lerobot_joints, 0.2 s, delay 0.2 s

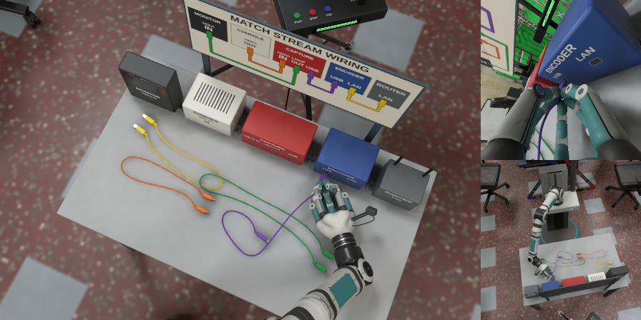R joints 30 67 74 99 68 63, 795 -155 51, 76 62 -20, -39 20 -90, 11, tips 0 -13 147, 11 -3 146, 8 10 146, -6 13 146, -14 -6 147. Torso joints 664. Base. Camera 387 -98 1403, 27 13 -95, 43 -90 0
{"j1.pos": 29.7, "j2.pos": 67.2, "j3.pos": 73.8, "j4.pos": 99.5, "j5.pos": 68.1, "j6.pos": 62.8, "grip.pos": 7, "thumb_x.pos": 0.0, "thumb_y.pos": -13.3, "thumb_z.pos": 146.6, "index_x.pos": 11.4, "index_y.pos": -3.5, "index_z.pos": 145.7, "middle_x.pos": 7.6, "middle_y.pos": 10.5, "middle_z.pos": 146.0, "ring_x.pos": -6.5, "ring_y.pos": 12.9, "ring_z.pos": 146.2, "little_x.pos": -13.6, "little_y.pos": -6.1, "little_z.pos": 146.8, "t1.pos": 664.0, "forward.pos": 0.0, "left.pos": 0.0, "turn_left.pos": 0.0}

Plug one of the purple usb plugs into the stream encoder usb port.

{"j1.pos": 29.5, "j2.pos": 67.9, "j3.pos": 72.4, "j4.pos": 99.3, "j5.pos": 67.8, "j6.pos": 63.6, "grip.pos": 5, "thumb_x.pos": 0.0, "thumb_y.pos": -12.3, "thumb_z.pos": 145.7, "index_x.pos": 10.8, "index_y.pos": -2.8, "index_z.pos": 145.2, "middle_x.pos": 7.6, "middle_y.pos": 9.5, "middle_z.pos": 146.0, "ring_x.pos": -6.5, "ring_y.pos": 9.9, "ring_z.pos": 146.2, "little_x.pos": -11.1, "little_y.pos": -3.3, "little_z.pos": 145.4, "t1.pos": 664.0, "forward.pos": 0.2, "left.pos": 0.0, "turn_left.pos": 0.0}
